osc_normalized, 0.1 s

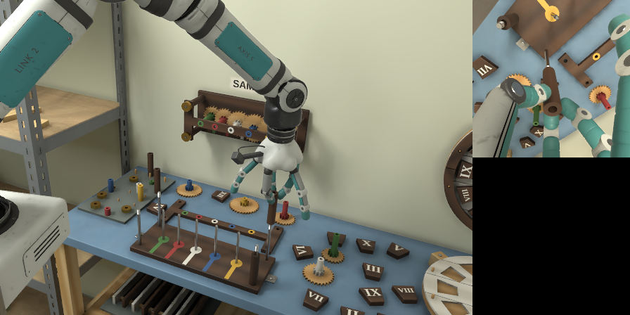R 427 -462 201, 8 -1 -100, 92 -38 8, 13, tips 0 -14 146, 89 -29 145, 9 13 146, -8 11 146, -89 -29 145. Base. Camera -422 -462 688, 90 10 -43, 14 -99 6

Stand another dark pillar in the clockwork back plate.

[0.000, 0.000, -0.014, 0.000, 0.000, 0.000, 1.00, 0.000, 0.000, 0.000, 0.000, 0.000, 0.000, 0.000, 0.000, 0.000, 0.000, 0.000, 0.000, 0.000, 0.000, 0.000, 0.000, 0.000, 0.000]
